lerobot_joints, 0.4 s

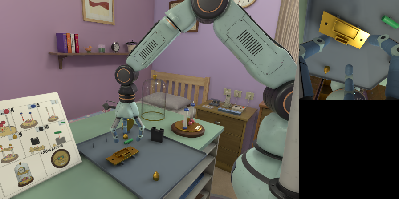R joints -29 35 99 -4 42 123, 456 252 950, 1 0 -100, -3 -100 0, 80, tips 0 -48 146, 42 24 146, -41 24 147. Torso joints 317. Base. Camera -68 681 1298, 66 -70 -27, -72 -69 3
{"j1.pos": -28.8, "j2.pos": 35.2, "j3.pos": 98.6, "j4.pos": -3.6, "j5.pos": 41.7, "j6.pos": 122.9, "grip.pos": 56, "thumb_x.pos": 0.0, "thumb_y.pos": -48.0, "thumb_z.pos": 146.4, "index_x.pos": 41.6, "index_y.pos": 24.0, "index_z.pos": 146.3, "middle_x.pos": -41.2, "middle_y.pos": 23.7, "middle_z.pos": 146.5, "t1.pos": 316.5, "forward.pos": 0.0, "left.pos": 0.0, "turn_left.pos": 0.0}

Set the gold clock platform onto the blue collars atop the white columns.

{"j1.pos": -32.8, "j2.pos": 42.2, "j3.pos": 93.0, "j4.pos": -4.1, "j5.pos": 40.3, "j6.pos": 123.7, "grip.pos": 56, "thumb_x.pos": 0.0, "thumb_y.pos": -48.2, "thumb_z.pos": 146.4, "index_x.pos": 41.9, "index_y.pos": 24.0, "index_z.pos": 146.2, "middle_x.pos": -41.5, "middle_y.pos": 23.9, "middle_z.pos": 146.6, "t1.pos": 316.5, "forward.pos": -0.2, "left.pos": 0.2, "turn_left.pos": 0.0}
